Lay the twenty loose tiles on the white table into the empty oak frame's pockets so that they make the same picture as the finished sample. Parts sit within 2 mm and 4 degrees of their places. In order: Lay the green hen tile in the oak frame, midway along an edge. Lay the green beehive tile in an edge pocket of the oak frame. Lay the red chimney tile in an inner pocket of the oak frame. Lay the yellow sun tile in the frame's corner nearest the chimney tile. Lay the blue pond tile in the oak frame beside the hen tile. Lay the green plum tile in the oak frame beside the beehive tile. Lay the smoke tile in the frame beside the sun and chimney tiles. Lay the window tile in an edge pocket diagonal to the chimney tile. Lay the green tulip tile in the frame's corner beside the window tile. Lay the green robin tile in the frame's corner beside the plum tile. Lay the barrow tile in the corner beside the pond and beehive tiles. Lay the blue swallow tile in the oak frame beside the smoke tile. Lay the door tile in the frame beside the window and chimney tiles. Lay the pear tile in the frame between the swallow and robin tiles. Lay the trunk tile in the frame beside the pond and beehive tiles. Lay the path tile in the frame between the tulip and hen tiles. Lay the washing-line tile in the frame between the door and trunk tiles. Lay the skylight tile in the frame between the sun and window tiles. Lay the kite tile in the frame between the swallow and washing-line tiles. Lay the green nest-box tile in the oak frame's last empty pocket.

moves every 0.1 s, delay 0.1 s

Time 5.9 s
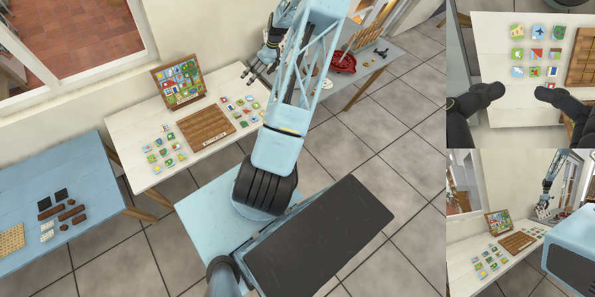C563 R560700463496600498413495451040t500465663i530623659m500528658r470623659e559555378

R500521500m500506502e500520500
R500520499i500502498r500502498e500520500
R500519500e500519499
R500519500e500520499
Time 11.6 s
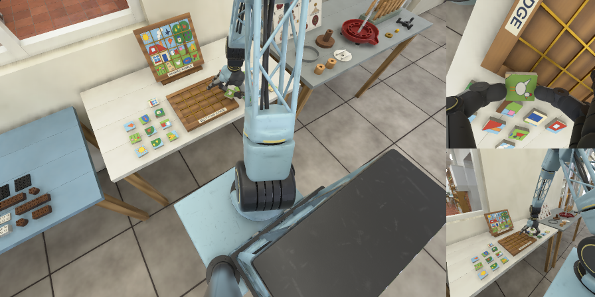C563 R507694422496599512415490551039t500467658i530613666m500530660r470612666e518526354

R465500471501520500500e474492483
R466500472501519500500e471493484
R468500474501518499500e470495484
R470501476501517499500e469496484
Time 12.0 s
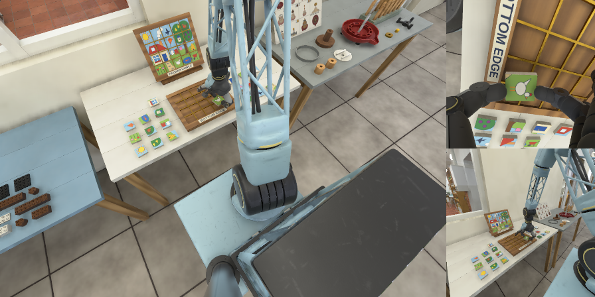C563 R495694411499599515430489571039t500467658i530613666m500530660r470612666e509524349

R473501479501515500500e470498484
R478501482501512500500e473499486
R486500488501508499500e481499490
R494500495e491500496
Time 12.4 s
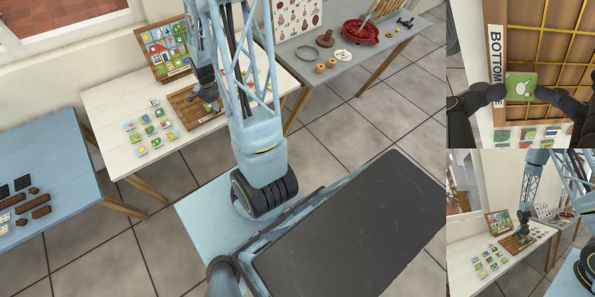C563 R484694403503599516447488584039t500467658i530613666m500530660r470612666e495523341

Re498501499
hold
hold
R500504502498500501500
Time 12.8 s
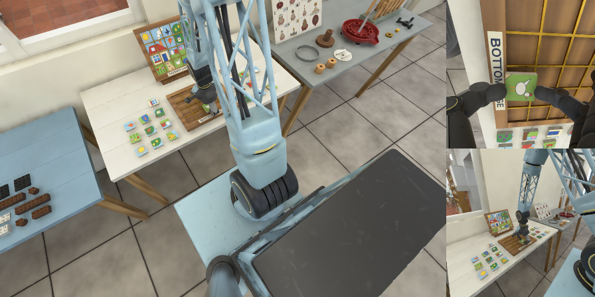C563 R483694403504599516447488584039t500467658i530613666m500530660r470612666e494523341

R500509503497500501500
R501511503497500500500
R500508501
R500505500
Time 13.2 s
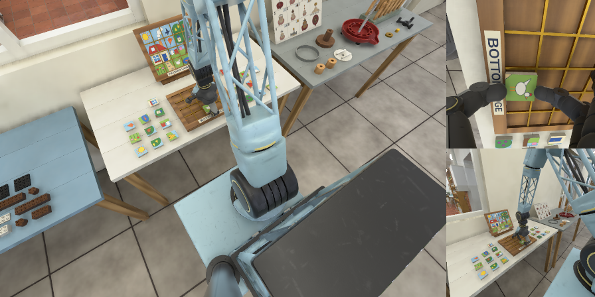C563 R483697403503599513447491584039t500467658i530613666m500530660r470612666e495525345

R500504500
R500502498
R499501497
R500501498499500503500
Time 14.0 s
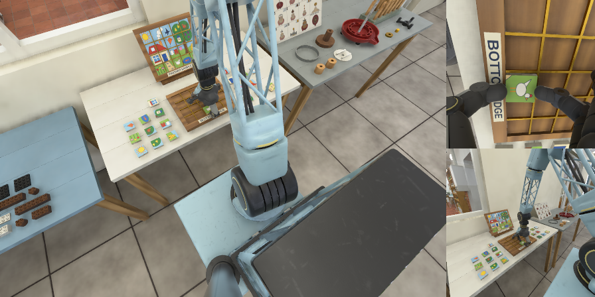C563 R483700403498599510448490585040t500468658i530613666m500531660r470612666e500526350

R501500501499500501500t500498500i500501499r500501499
Rt500496500i500506496m500503500r500506496
Ri500509494m500503500r500509493
Ri500509493r500509493
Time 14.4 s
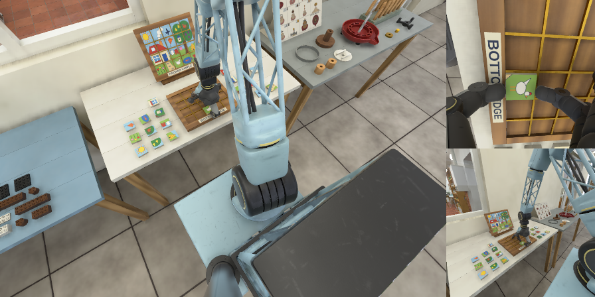C563 R484700403496600509448491585045t500465658i530619662m500533660r470617663e503527351

Rr500507495
R500497499i500503497
R499493499i500502498
R497490497r500500499
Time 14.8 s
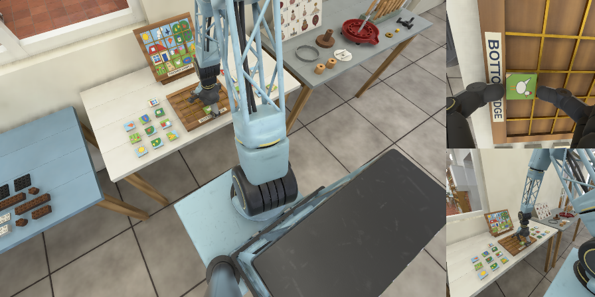C563 R483698403496600509448490585047t500464658i530624658m500534660r470624657e504526350

R492489493
R477490481499500500500r500501499
R462491468
R453495461498500499500
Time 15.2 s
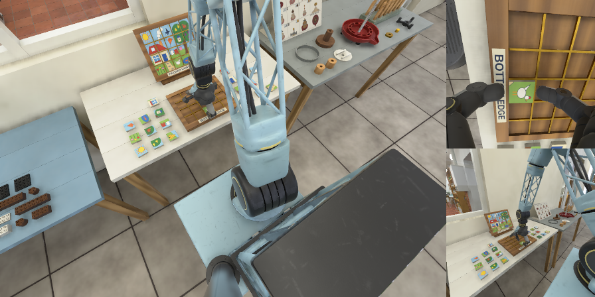C563 R477695398496600508448491585047t500464658i530624657m500534660r470625657e502523345

R453498460
R454502461498500499500
R454503461498500500500
R454505461498499500500
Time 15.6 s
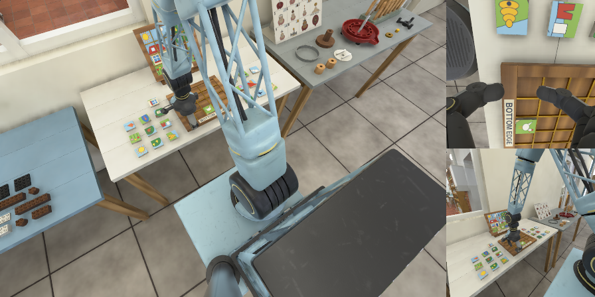C563 R457694381498600506448493585047t500464658i530624657m500534660r470625657e489522335

R458507464498499500500
R468507473
R480506483
R491503493499500501500
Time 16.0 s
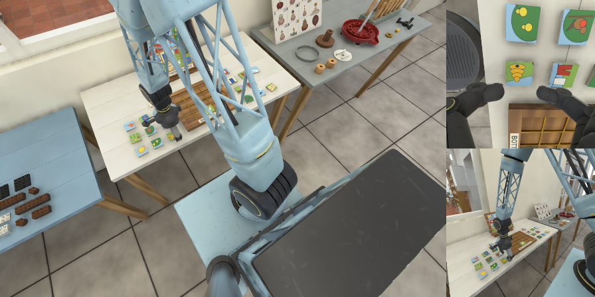C563 R442697368498600505447495585047t500464658i530624657m500534660r470625657e477523329

R498501498
hold
hold
R500507500
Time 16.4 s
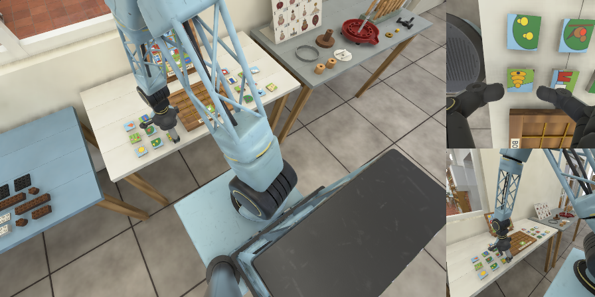C563 R440697367497600504447495585047t500464658i530624657m500534660r470625657e476524329

R500514500
R500516500
R500512500t500501500m500498500
R500508500t500504500m500495500
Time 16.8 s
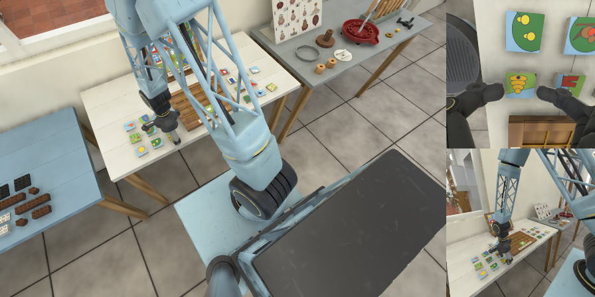C563 R440703367497600504447495585047t500464658i530624657m500534660r470625657e473527332

R500504500
R500502500m500495500
Rt500505500m500500501
Rt500502500i500499501m500497499r500499501
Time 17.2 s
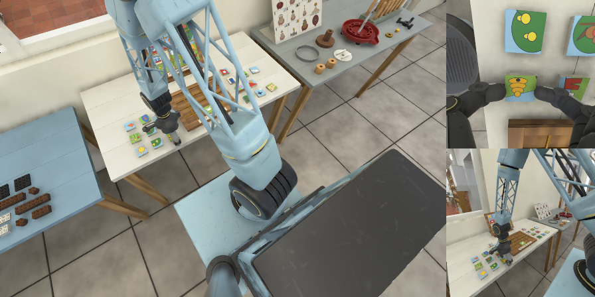C563 R440704367497600504447495585040t500467658i530624657m500530660r470625657e472528333

Rt500503499i500494505m500495498r500493506
R500500500i500493506
R500495500i500492506m500496499r500492506
R501490500500499499500t500502499i500492506r500492506
R503483503500498499500i500492506r500492506
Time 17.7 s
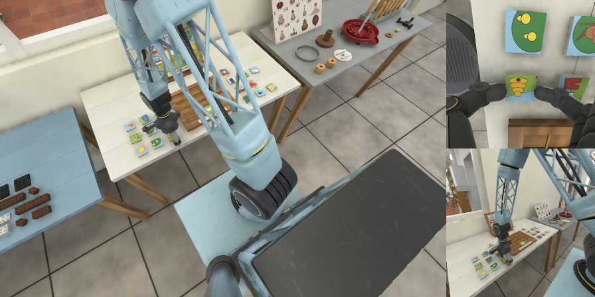C563 R440703367497600504447495585039t500467658i530616664m500530660r470617663e473527332

R506480507500495500500i500494505m500497499r500493505
R517483518501488500500i500497502r500497502
R526487528502480500500i500499500e527493510
R531491532501477500500i500501499r500501499e528495515
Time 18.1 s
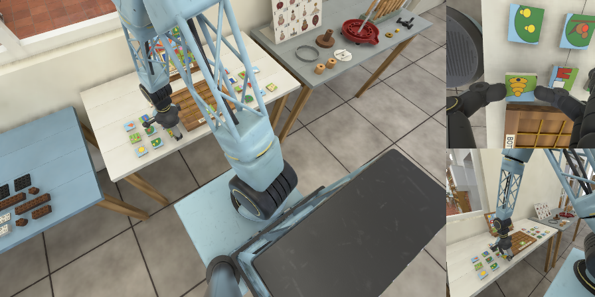C563 R443696371497600505439495579039t500467658i530610669m500530660r470610669e479523331

R531494532501477500500r500502499e526498516
R530498531502478500500i500502499r500502499e521500515
R529500531502478500500e517501514
R530500531502478500500i500501499r500501499e517502515
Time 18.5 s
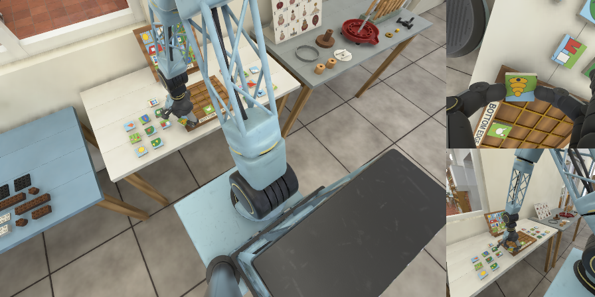C563 R456694384496600505417493555039t500467658i530611667m500530660r470612667e490522337

R531500532503478500500e519502516
R531500533503477501500e521503516
R531500532502477501500e521504516
R531500531502477501500e521505516
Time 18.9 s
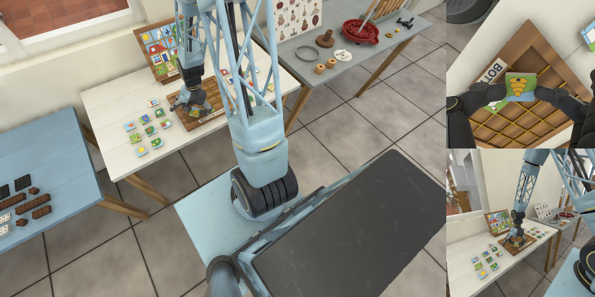C563 R469694397493600507403492524039t500467658i530612667m500530660r470612667e499523344

R530499532502477501500e521505516
R531500532502477501500e520507516
R531500533502477501500e522508517
R532500534502476502500e524509518
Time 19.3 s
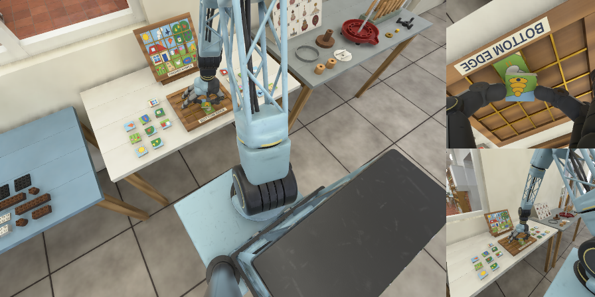C563 R484694412489599506401490486039t500467658i530612666m500530660r470613666e510527353

R534500535502475502500e527511520
R532501532501477502500e529512519
R524501524501483501500
R514501515501490501500
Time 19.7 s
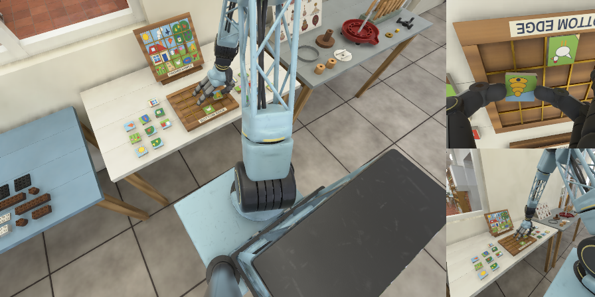C563 R497694425485599502412488453039t500467658i530612666m500530660r470613666e521531360

R505500506501495500500
R502500502
hold
hold
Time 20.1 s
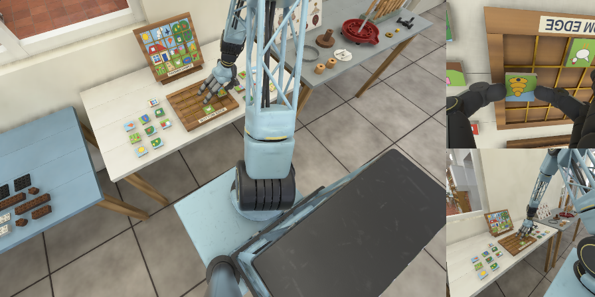C563 R499694428485599502416488447039t500467658i530612666m500530660r470613666e523532362

R500504501500500499500
R499508501
R499509501500500499500
R500508500
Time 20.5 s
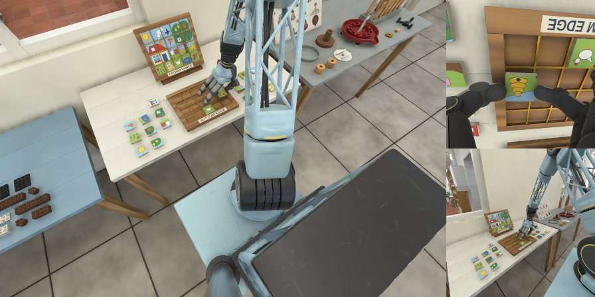C563 R499696428486599502416489447039t500467658i530612666m500530660r470613666e522533363

R500506500
R500504500
R501501499
R502500499
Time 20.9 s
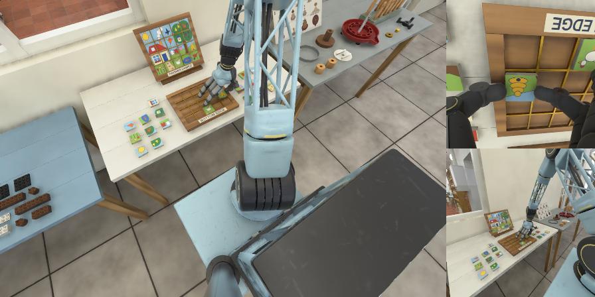C563 R499699428486599502416489447039t500467658i530612666m500530660r470613666e522534365

R501502500497500498500
R500503501495499497500t500501500m500498499
R499503501495499497500m500499500
R500501501497500498500t500499500m500501500
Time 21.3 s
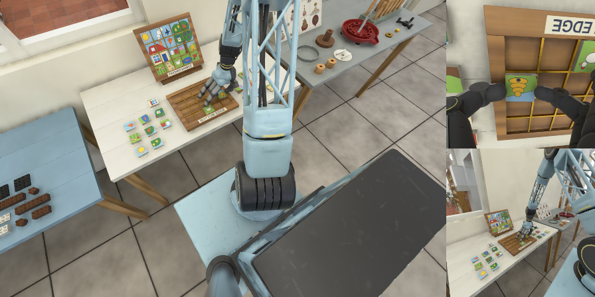C563 R500700428488599498416489447039t500467658i530612666m500530660r470613666e520535366

hold
R500500500t500498500m500501500
Rt500498500m500502500
Rt500496500m500503500
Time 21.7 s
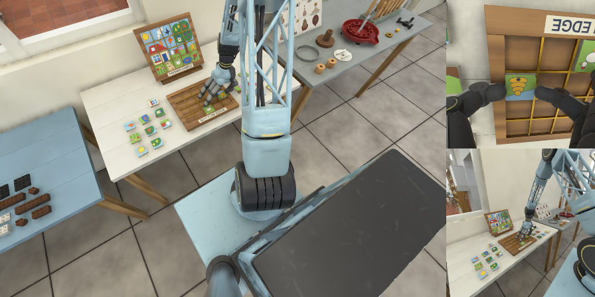C563 R500700429490599496416489448041t500467658i530612666m500531660r470613666e518536367

Rt500497500
Rt500497500
hold
R500497500
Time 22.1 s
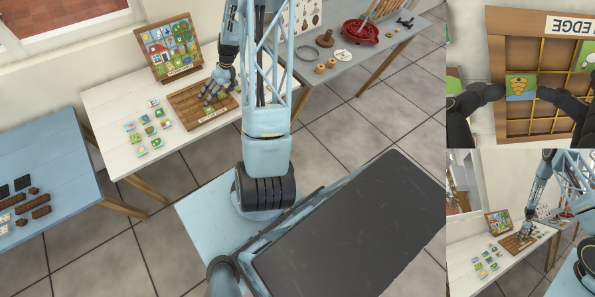C563 R500700429490599496416489448047t500464657i530612666m500534661r470613666e518536367

R501493500
R504490502t500500501i500505497r500504497
R510489506500500499500t500501500i500508494r500508494
R529489517500500498500i500509493r500509493
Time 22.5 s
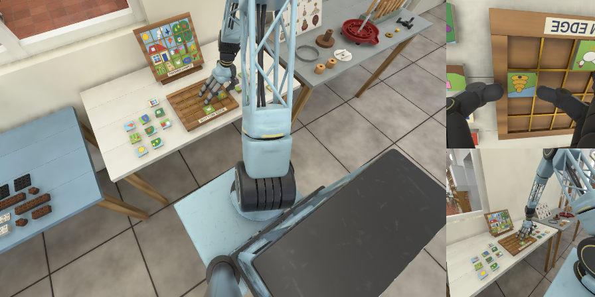C563 R502696430491599496415490448048t500463658i530617664m500534661r470616664e519535365

R548491528i500507494r500507494e517504507
R559497534501500498500r500505496
R559503535501500498500i500503498
R558507534501501497500
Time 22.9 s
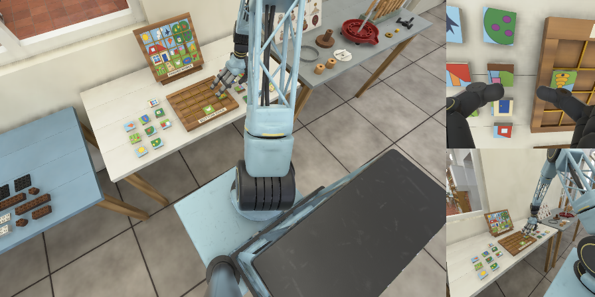C563 R521695441493600496415492447047t500464658i530623658m500534661r470624657e525537368

R555508531
R540508523501500498500
R525506514
R511503507
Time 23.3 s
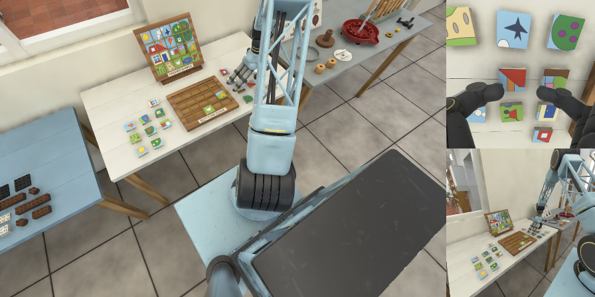C563 R540698452495600497415494448047t500464658i530625657m500534661r470625657e535544375

hold
hold
hold
hold
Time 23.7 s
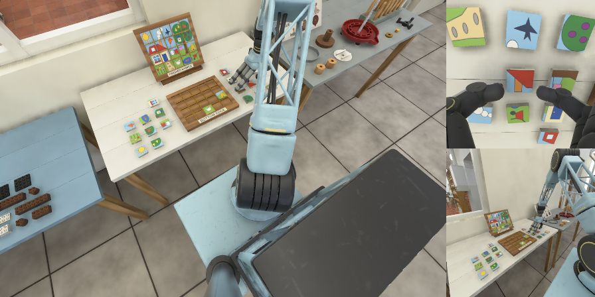C563 R543698453496600497415495448047t500464658i530625657m500534661r470625657e537546376

R500506500
R500512500
R500515500
R500512500t500501500m500499499
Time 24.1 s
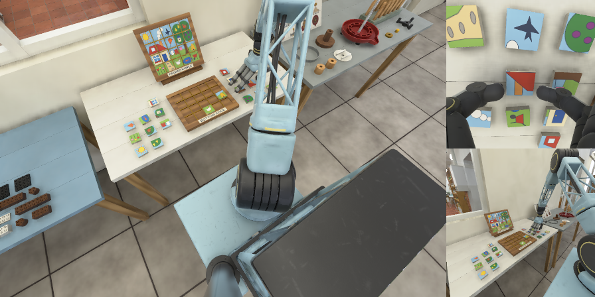C563 R543701453496600497415495448047t500464658i530625657m500534661r470625657e536547377

R500508499t500504500m500496499
R500505500m500495500
Rm500495500
Rt500505500m500500501
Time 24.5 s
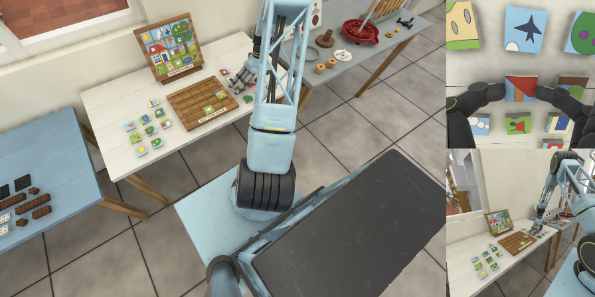C563 R543705453496600497415495448041t500466658i530625657m500531660r470625657e537549379

Rt500502500i500499501m500498500
Rt500503499i500495504m500495498r500496503
R499500499i500493506r500492506
R499496499i500493506r500493506
R499490500i500492506m500496499r500492506
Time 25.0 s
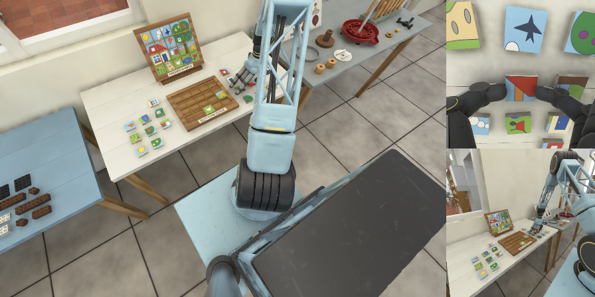C563 R543704453496600497415495448039t500468658i530619662m500530660r470618662e537549378

R496483499i500495504r500492506e493489491
R489479496501500500500t500502499m500497499r500495503
R469481487501500501500i500498501r500497502
R450484479501500502500i500501499
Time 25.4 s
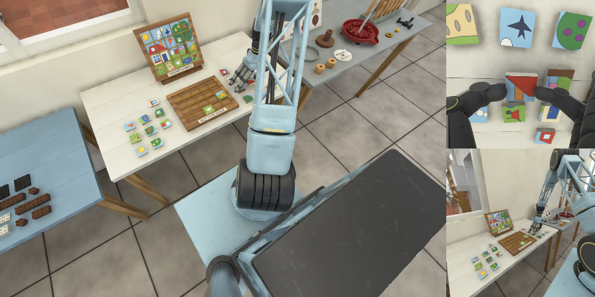C563 R537696451495600499415495448039t500468658i530613667m500530660r470611668e533543373

R439491474500500502500i500501499
R437496474500500502500i500499500r500501499
R438500474501500503500e474489487
R439500474501500503500e474490488
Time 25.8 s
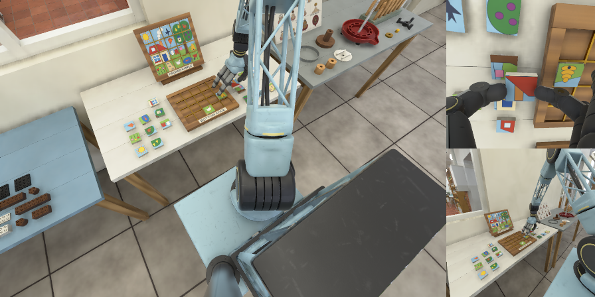C563 R511694440492600500415493448039t500468658i530612667m500530660r470611667e522536367

R438499474501500503500r500501499e475492488
R438499475500499503500i500501500e475493489
R438499475500499503500
R439499474501500503500
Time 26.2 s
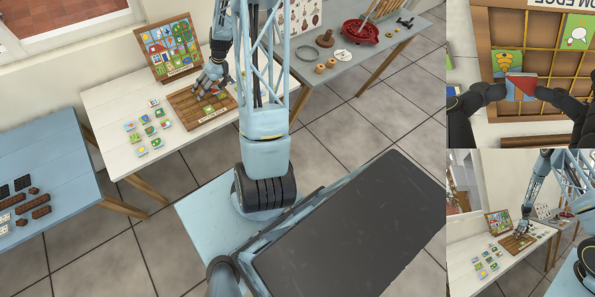C563 R484694430488599501416491447039t500468658i530613666m500530660r470612667e511533362

R440501474501500503500
R444501476501500503500
R458501483
R474500489
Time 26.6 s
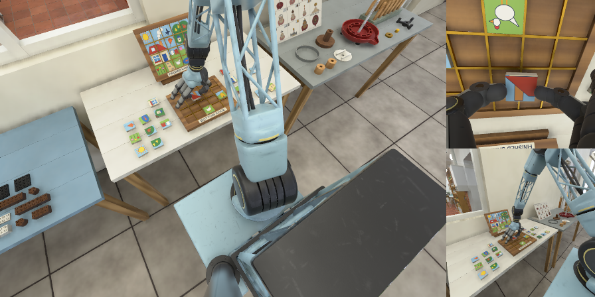C563 R462695421486599503416489447039t500468658i530613667m500530660r470612667e501532358

R488500495
hold
R501500500500500501500
hold
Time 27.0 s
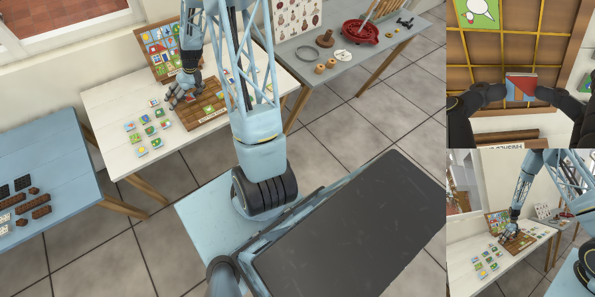C563 R459695419485599503416489447039t500468658i530613667m500530660r470612667e500532358

hold
R499504500500500499500
R499508501501500498500
R499510501
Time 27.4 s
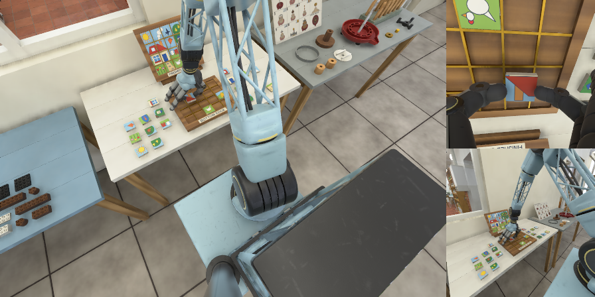C563 R458696419485599503416489447039t500468658i530613667m500530660r470612667e499533358

R500508500
R501505500
R501503500
R502502500
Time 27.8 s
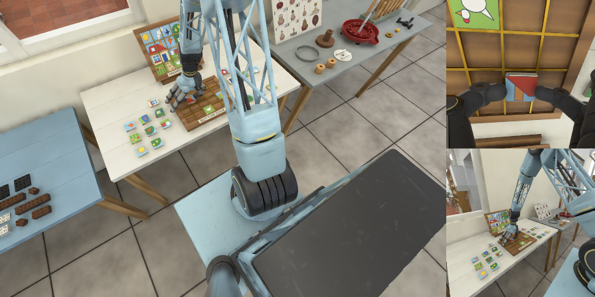C563 R459699420486599504416490447039t500468658i530613667m500530660r470612667e498535360

hold
R501501500497500498500
R500502500495500496500t500501500m500498499r500501500e487506502
R499503501495500497500m500499500
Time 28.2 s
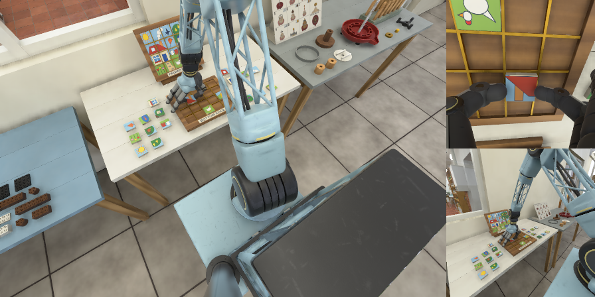C563 R459699420488599501415490448039t500468658i530613667m500531660r470612666e497535361

R499502500497500498500t500499500m500501500r500499500
R500500500498500499500
Rt500498500m500501500
Rt500496500i500505496m500503500r500506496
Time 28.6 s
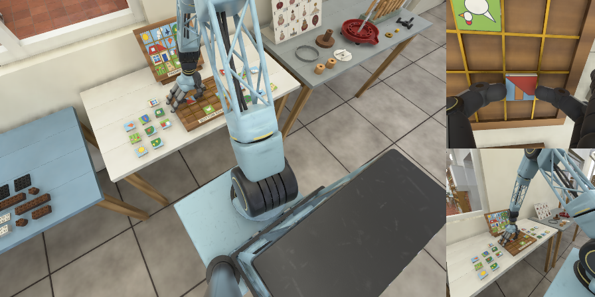C563 R459700420491600497415490448041t500467658i530613667m500531660r470611667e494537362

Ri500508494r500508495
R500500500i500509493r500508495
Ri500507494r500507494
R500497500i500504496r500505496
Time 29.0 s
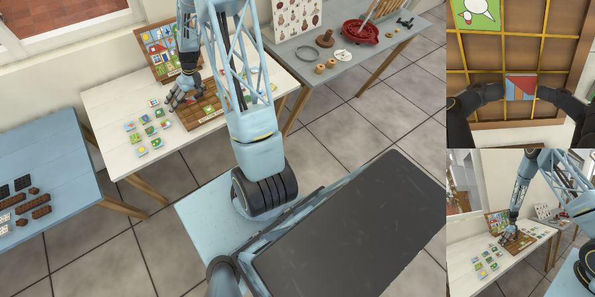C563 R459700420491600497415490448047t500464658i530622660m500534660r470620661e494537362

R500493499r500504497
R498489496500502500500i500502498
R494489491500505500500
R484490478500513499500
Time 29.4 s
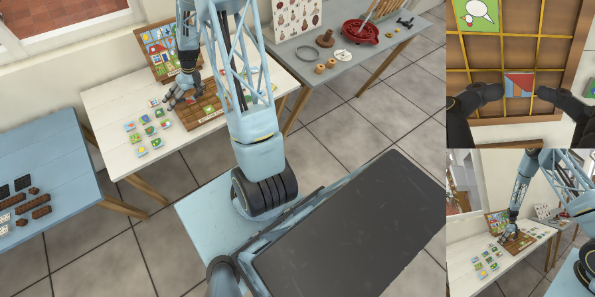C563 R458696418490599497413490451047t500464658i530624657m500534660r470624658e494535358

R474491464500521499500r500501499
R469493457500524499500e469487463
R470497458500524498500
R471500459499523498500
